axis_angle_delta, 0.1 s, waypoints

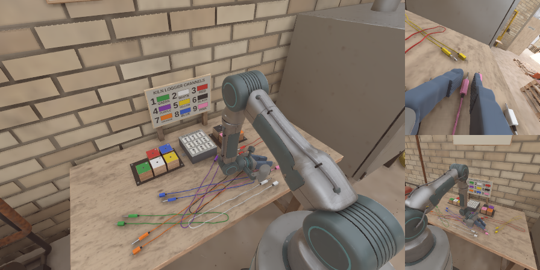R 417 -280 32, -20 -91 -37, -98 17 12, 20. Base. Camera 45 324 760, 66 -40 -64, -54 -84 -3

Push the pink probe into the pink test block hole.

position: 0.0 0.0 -1.0; rotation: 0.71 0.11 -0.69 0.6
base: 0.1 -0.1 0.0
